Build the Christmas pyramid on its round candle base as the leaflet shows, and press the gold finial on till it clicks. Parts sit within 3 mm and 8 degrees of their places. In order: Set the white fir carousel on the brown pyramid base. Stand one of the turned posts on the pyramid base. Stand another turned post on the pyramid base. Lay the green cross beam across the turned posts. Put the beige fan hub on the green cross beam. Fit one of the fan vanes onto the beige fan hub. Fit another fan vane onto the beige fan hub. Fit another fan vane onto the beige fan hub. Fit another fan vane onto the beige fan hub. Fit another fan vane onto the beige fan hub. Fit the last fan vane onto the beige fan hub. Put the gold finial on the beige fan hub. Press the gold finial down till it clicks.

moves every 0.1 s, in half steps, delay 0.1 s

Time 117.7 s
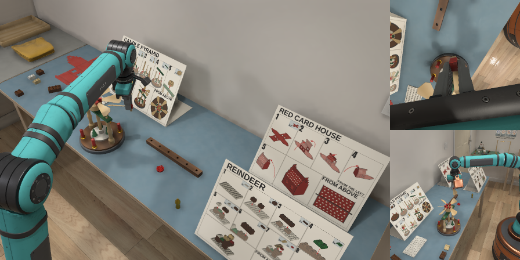C542 R434704509499600504500504400011

R356480549501368504500
R356490549501366504500
R358500549501370504500
R373520544501382502500
R392540536501400502500
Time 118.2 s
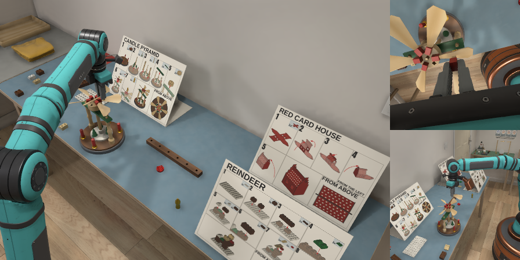C542 R407701519495600502578505437011

R428552525501432502500
R459550511501460502500
R484536503
hold
hold
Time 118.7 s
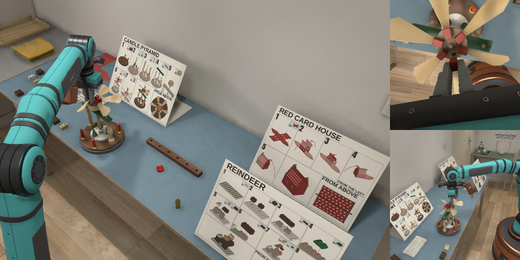C542 R395710523494600499595506471011

hold
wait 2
R499500498496502499500
R500504500493502498500
R500512500493502498500
R502516499
